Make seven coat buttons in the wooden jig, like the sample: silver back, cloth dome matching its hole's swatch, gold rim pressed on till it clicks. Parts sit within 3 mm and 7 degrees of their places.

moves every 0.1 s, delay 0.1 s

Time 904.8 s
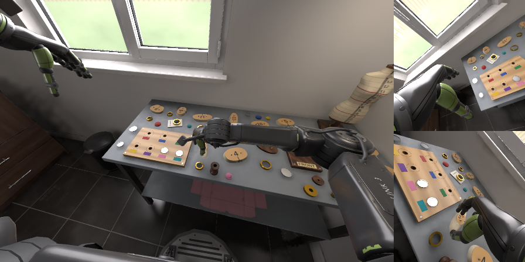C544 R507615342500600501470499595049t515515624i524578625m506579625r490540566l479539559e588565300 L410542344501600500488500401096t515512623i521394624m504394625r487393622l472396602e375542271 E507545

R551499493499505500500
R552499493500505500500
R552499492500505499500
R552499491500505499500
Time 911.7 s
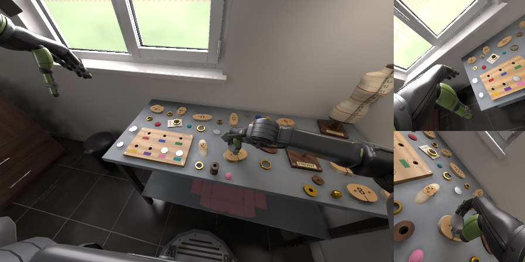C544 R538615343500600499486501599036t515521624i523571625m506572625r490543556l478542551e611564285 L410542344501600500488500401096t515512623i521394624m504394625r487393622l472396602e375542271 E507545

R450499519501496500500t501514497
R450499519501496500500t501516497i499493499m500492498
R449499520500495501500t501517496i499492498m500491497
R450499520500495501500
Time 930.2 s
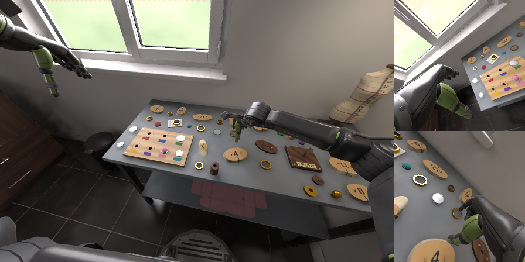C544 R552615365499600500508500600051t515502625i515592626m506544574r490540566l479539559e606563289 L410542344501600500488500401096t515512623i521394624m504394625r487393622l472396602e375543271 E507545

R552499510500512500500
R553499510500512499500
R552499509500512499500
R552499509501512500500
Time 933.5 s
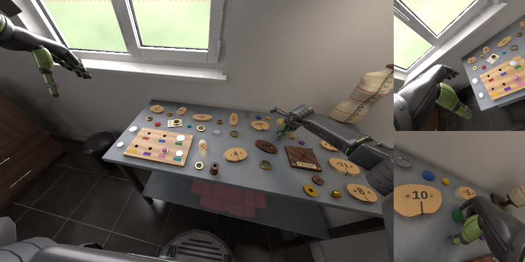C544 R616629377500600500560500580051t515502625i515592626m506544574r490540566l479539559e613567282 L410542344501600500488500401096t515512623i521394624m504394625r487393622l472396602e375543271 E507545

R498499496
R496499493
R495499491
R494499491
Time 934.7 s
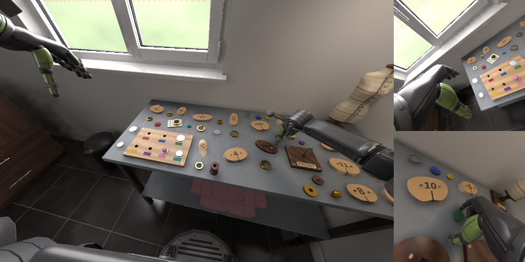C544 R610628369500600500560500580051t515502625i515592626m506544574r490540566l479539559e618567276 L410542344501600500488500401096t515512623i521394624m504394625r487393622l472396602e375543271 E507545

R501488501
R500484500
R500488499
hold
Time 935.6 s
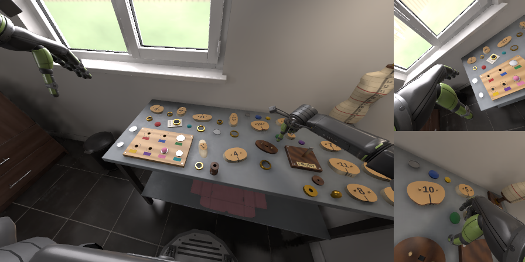C544 R610622369500600500560500580045t516505623i515586622m506544574r490540566l479539559e619565276 L410542344501600500488500401096t515512623i521394624m504394625r487393622l472396602e375543271 E507545

R508487508t500509490i500498498
R507495507t499504498i500497500m500500498r500501498l500500498
R505502504t499500497i500499498m500499500r500501500l500499500
R502503501t499500498i500497496m500500499r500500499l500499500
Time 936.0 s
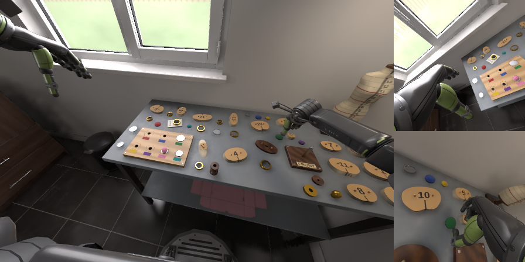C544 R613619372500600500560501580031t516516612i515579613m506544573r490540565l479539559e618563278 L410542344501600500488500401096t515512623i521394624m504394625r487393622l472396602e375543271 E507545

R500501500t500503498i501497498m500500497r500500497l500501498
Rt500499501i500501500m500500501r500500501l500501500
R501499499t500501500i500499499m500500501r499500500
Rt500497500i500502500m500500502r500500502
Rt500501499i500499499m500500499r500500499l501500500
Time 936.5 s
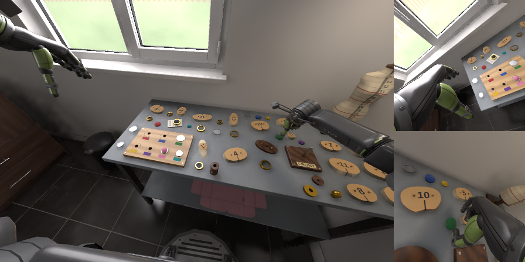C544 R613620372500600500560500580029t515516610i516577609m506543574r490540565l479539559e618563278 L410542344501600500488500401096t515512623i521394624m504394625r487393622l472396602e375543271 E507545

Rt500503499i500497499m500500497r500500497l500500497
R500499499l501500497
Rm500500497r500500497
Rt501498498i500503499m500500503r500500502l500500502
Rr500500502
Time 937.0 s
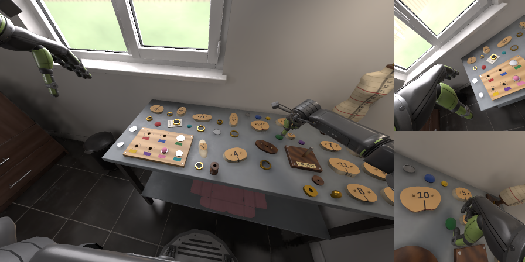C544 R613620372500600500560500580025t515519609i516574609m506543571r490540562l479540556e618563278 L410542344501600500488500401096t515512623i521394624m504394625r487393622l472396602e375543271 E507545

R500501499
R501509499t500499499r500500502l500500502
R502519499
R502526499
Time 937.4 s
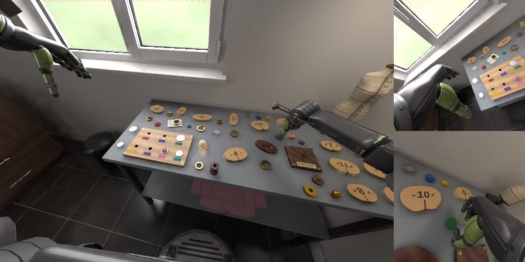C544 R614622372500600500560500580029t516516607i516578608m506543574r490540565l479540559e617564278 L410542344501600500488500401096t515512623i521394624m504394625r487393622l472396602e375543271 E507545

R501527499
R501520499
R500510499
R500503499
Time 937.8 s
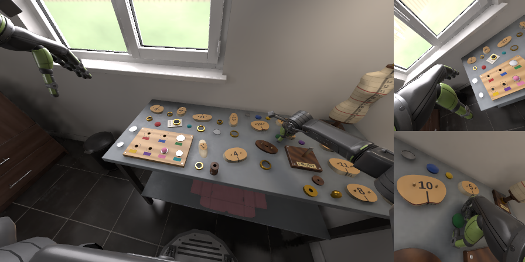C544 R614633372500600500560501580030t516516607i516578608m506543574r490540566l478539560e616569279 L410542344501600500488500401096t515512623i521394624m504394625r487393622l472396602e375543271 E507545

hold
hold
hold
Rt500505499i500495500
hold
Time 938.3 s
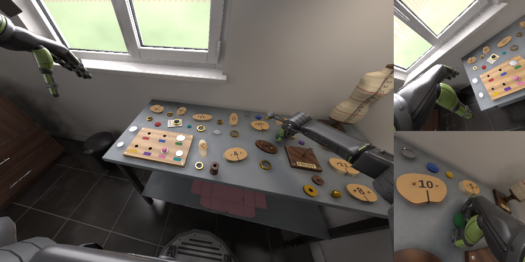C544 R614633373500600500560500580029t516516607i516578607m506543574r490540566l478539560e616569279 L410542344501600500488500401096t515512623i521394624m504394625r487393622l472396602e375543271 E507545

Rt501505500
Rt501503500i501495500
hold
Ri500498501
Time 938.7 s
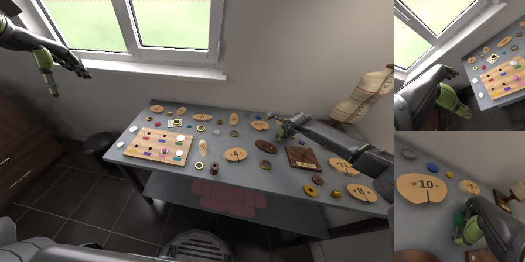C544 R614634373500600500560500580021t517522606i517572607m506543574r490540566l478539560e616569279 L410542344501600500488500401096t515512623i521394624m504394625r487393622l472396602e375543271 E507545

Rt500499500i500499500
Rt499502499i500497499m500500497r500500497l500500498
Rl501500497
Rt500505499i500495499m500500497r500500497
Rm500500497r500500497l501501497
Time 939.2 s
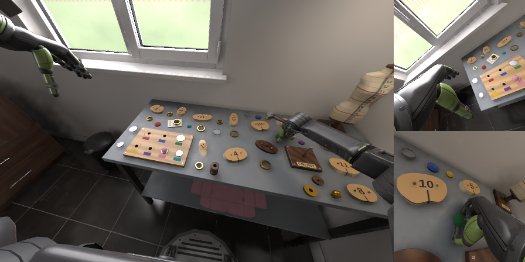C544 R614634372500600500560500580020t516522606i517571607m506544571r490540563l479539557e616569279 L410542344501600500488500401096t515512623i521394624m504394625r487393622l472396602e375543271 E507545

Ri501495500m500500497r500500497
Rm500500497r500500497l500500498
R500497499m500500497r500500497l500500498
R500491499
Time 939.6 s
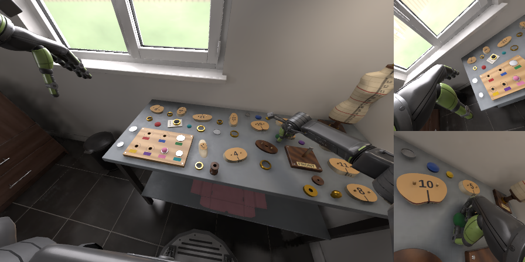C544 R614634372500600500560500580020t517522606i517570607m506544568r490540560l479540555e616569279 L410542344501600500488500401096t515512623i521394624m504394625r487393622l472396602e375543271 E507545

R497480499500498500500m500500497r500501498l500501498
R491469499501495500500
R479469498501493500500
R463475497500491500500t501504499i500495498m500501498r499501499l500501498
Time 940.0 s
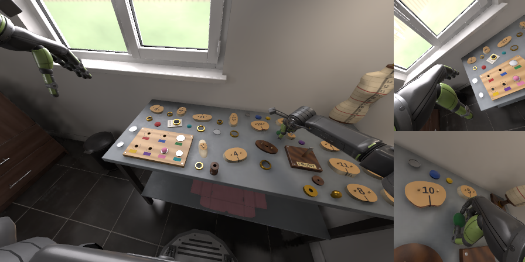C544 R611624372500600501556500583020t517523606i517570608m506544565r491541558l479541552e617566278 L410542344501600500488500401096t515512623i521394624m504394625r487393622l472396602e375543271 E507545

R452484497499490500500
R448492498500489500500
R447498497500489500500r500501499
R446499496500490500500
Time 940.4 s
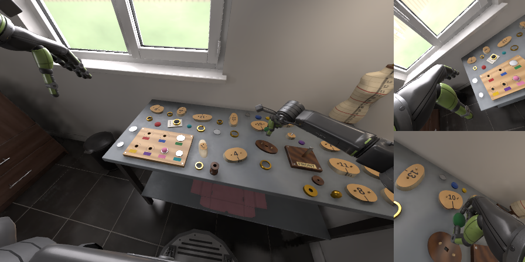C544 R590619371500600501542499591020t517522607i517570607m506545563r490542557l478542551e616564280 L410542344501600500488500401096t515512623i521394624m504394625r487393622l472396602e375543271 E507545

R447499497500490500500
R447499497500489501500
R447499496499489501500
R447499496500490500500
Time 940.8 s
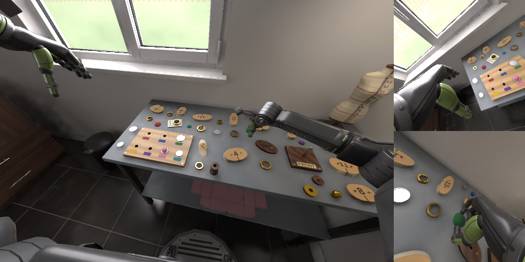C544 R566619370500600500527500596020t517522607i517570607m506545563r490542556l478542551e610565286 L410542344501600500488500401096t515512623i521394624m504394625r487393622l472396602e375543271 E507545

R446499497500490500500
R448499497500489501500
R448499497500489501500
R448499497500490500500
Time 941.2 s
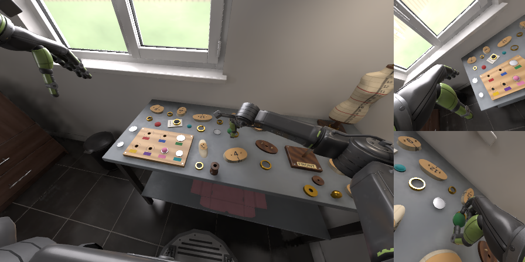C544 R542619369500600500511500599020t517522607i517570607m506545563r490542556l478542551e600566294 L410542344501600500488500401096t515512623i521394624m504394625r487393622l472396602e375543271 E507545

R448498497500490500500
R447498497501490501500
R448499497501490501500
R448499496500489500500
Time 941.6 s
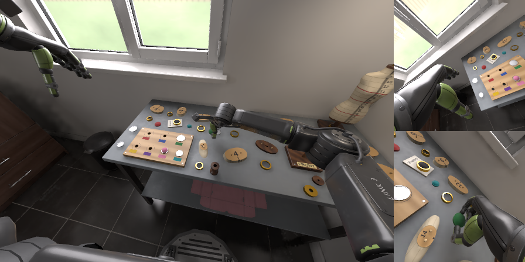C544 R518619368500600500496500600020t517522607i517570607m506545563r490542556l478542551e587566301 L410542344501600500488500401096t515512623i521394624m504394625r487393622l472396602e375543271 E507545

R447499496500489500500
R447499497500490500500
R451500497501490501500
R457501497501490501500
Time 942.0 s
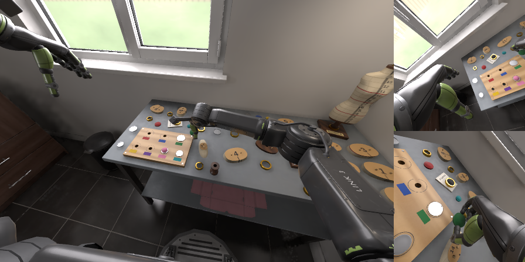C544 R495619367500600499480501598020t517522607i517570607m506545563r490542556l478542551e570566306 L410542344501600500488500401096t515512623i521394624m504394625r487393622l472396602e375543271 E507545

R467502497500491500500
R478502498500494500500
R489501499501497501500
R496500499
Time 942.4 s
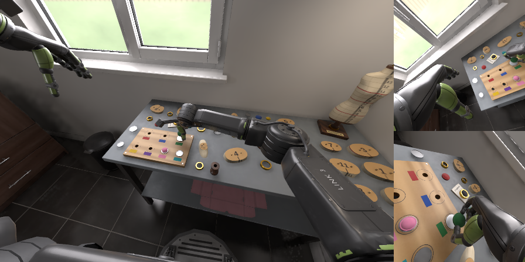C544 R482620367500600499469501595020t517522607i517570607m506545563r490542556l478542551e558566307 L410542344501600500488500401096t515512623i521394624m504394625r487393622l472396602e375542271 E507545

hold
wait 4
R502498499
hold
hold
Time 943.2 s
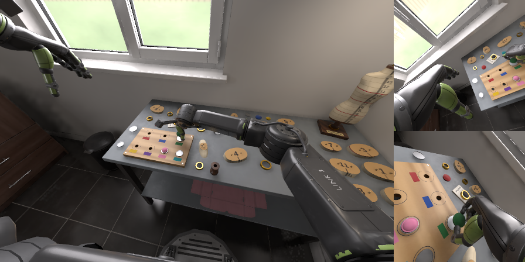C544 R481621367500600500468500595020t517522607i517570607m506545563r490542556l478542551e558567307 L410542344501600500488500401096t515512623i521394624m504394625r487393622l472396602e375542271 E507545

hold
R501504499
R501510499e498510498
R501513499
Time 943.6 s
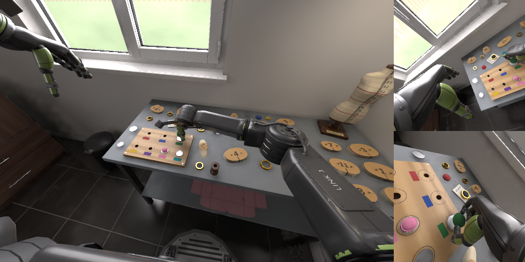C544 R481622367500600500468500595020t517522607i517570607m506545563r490542556l478542551e558567307 L410542344501600500488500401096t515512623i521394624m504394625r487393622l472396602e375542271 E507545

R501513499
R501509499
R501505499
hold
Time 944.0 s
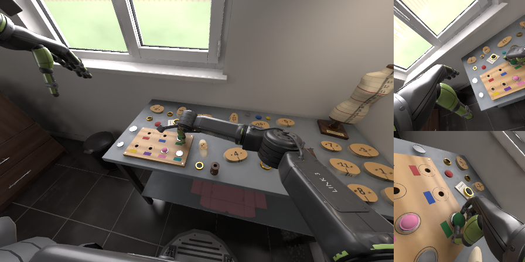C544 R482627367500600500468500595020t517522607i517570607m506545563r490542556l478542551e557571306 L410542344501600500488500401096t515512623i521394624m504394625r487393622l472396602e375542271 E507545

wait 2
Rt499502499i500498499
R500499499t499500500i500499500
Rt500498500i500502500
Rt499495500i499504500
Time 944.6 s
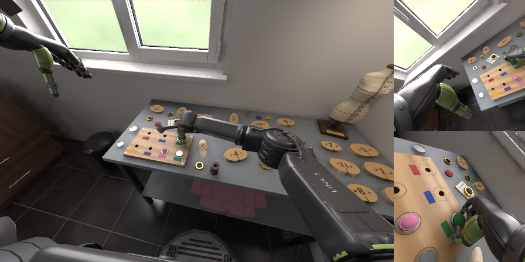C544 R481627367500600500468500595020t517522607i517571608m506545563r490542556l478542551e557571306 L410542344501600500488500401096t515512623i521394624m504394625r487393622l472396602e375542271 E507545

Rt499494500i499506500m500499503r500499502l500499501
Rm500500506r500497503l501497503
Rt500499500m500500506r500499506l500499504
Rm500500506r500499504l500499503
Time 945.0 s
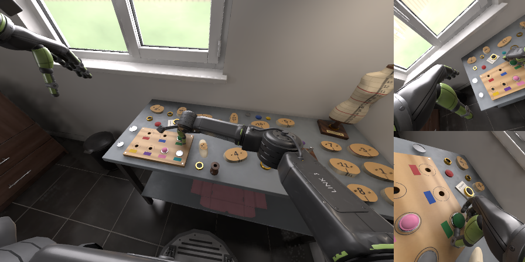C544 R481628367500600500468500595029t516516607i516576608m506544566r490541558l478541552e557571306 L410542344501600500488500401096t515512623i521394624m504394625r487393622l472396602e375542271 E507545

Rm500499505r500500503l500499506
Rm500499504r500500502
Rr500500502
Rr500500502
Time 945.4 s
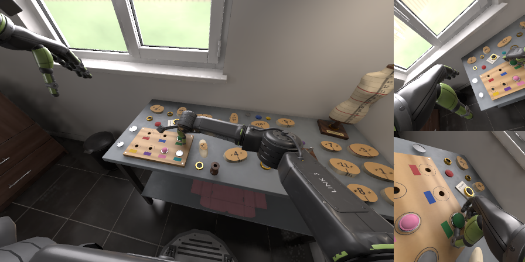C544 R481628367500600500468500595028t516517607i516577608m506543573r490540563l478539558e557571306 L410542344501600500488500401096t515512623i521394624m504394625r487393622l472396602e375542271 E507545

R501495499r500500502
R501488499r500500502
R501483499
R501481499
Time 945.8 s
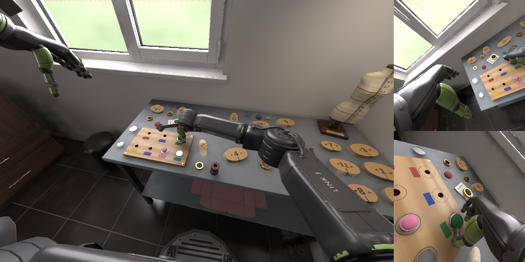C544 R481624367499600500468500595028t516517607i516577608m506543574r490540565l478539559e557570306 L410542344501600500488500401096t515512623i521394624m504394625r487393622l472396602e375542271 E507545

R501485499
R501492499
hold
R501499499
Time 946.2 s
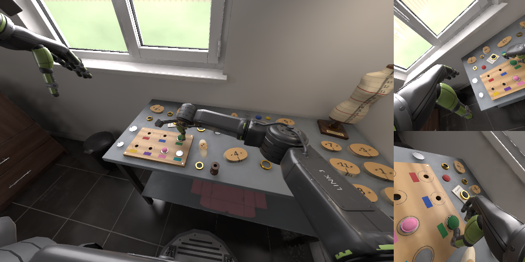C544 R481620367499600500468500595028t516517607i516577608m506543574r490540566l478539559e558567307 L410542344501600500488500401096t515512623i521394624m504394625r487393622l472396602e375542271 E507545

hold
Rt500500501i500501502m500500501
Rt501496508i500507510m499501512
Rt502486515i502517516m499514534
Rt499477515i505523513m499544547
Rt499477508i507518506m501558537
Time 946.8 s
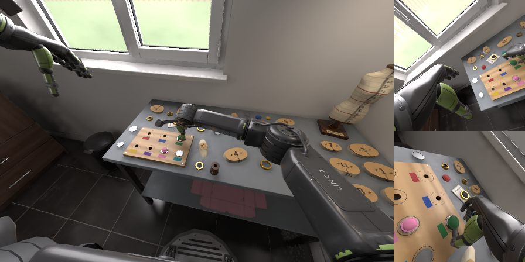C544 R481620367500600500468500595039t517512615i516586619m505544589r490540566l478539559e558567307 L410542344501600500488500401096t515512623i521394624m504394625r487393622l472396602e375542271 E507545

Ri504507501m501543515
Rt499493499i503503500m501525502
hold
hold
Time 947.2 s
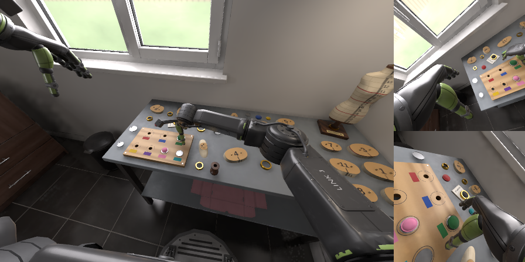C544 R481620367500600500468500595096t516489623i522604625m506601625r490540566l478539559e558567307 L410542344501600500488500401096t515512623i521394624m504394625r487393622l472396602e375542271 E507545

R501493499t500512501i501486501m500489500
R502488497t500511501
R507487489t500514501i500488500m500489500
R513489479500499500500t500512500i500490500m500489500
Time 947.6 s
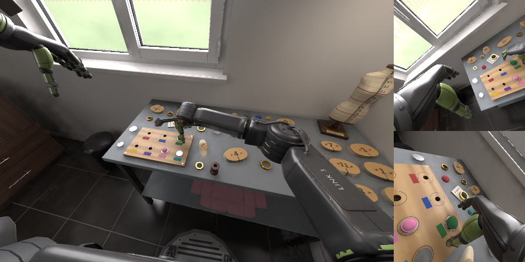C544 R482618366500600500468500595083t515497624i524593626m506597626r490540566l478539559e558566307 L410542344501600500488500401096t515512623i521394624m504394625r487393622l472396602e375542271 E507545

R519493469500498500500t500513500i500489500m500489500
R523496463500497500500t500513500i500489500m500488500
R524498461t500510500i500496500m500489500
R523499460499498500500t500503500i500495500m500495500e530504492
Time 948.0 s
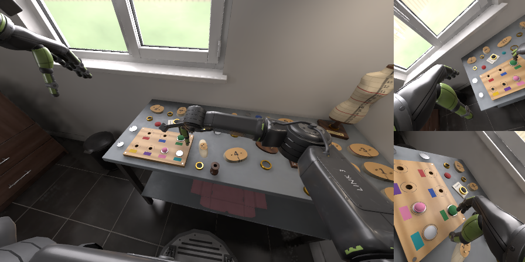C544 R489615354499600501466499594055t515512624i524581626m506583626r490540566l478539559e571564306 L410542343501600500488500401096t515512623i521394624m504394625r487393622l472396602e375542271 E507545

R523501460499497499500t500502500m500496500
R523503461i500498500m500498499
R520505466499498500500t500507499i500497499m500495498r500501498l501501498
R517507471499497500500t500501500i500498500m500498500r500501500l501500500
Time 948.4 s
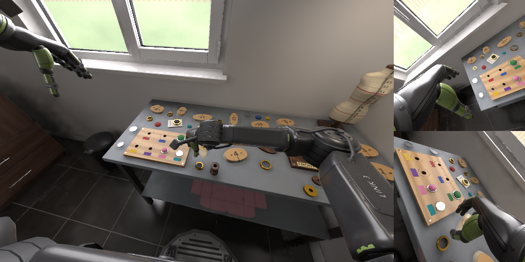C544 R499615338500600501463499593045t515517625i524576626m506577626r490540566l478539559e585566302 L410542344501600500488500401096t515512623i521394624m504394625r487393622l472396602e375543271 E507545

R512507479i500501500m500501501r500500501
R507506487i500501500
R504504494m500501500
R502501498
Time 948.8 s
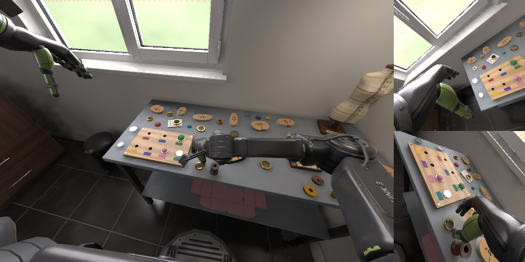C544 R504618328500600500461500592043t515518624i524576625m506576626r490540566l479539559e591568299 L410542344501600500488500401096t515512623i521394624m504394625r487393622l472396602e375543271 E507545

hold
hold
R501507499
R500515499
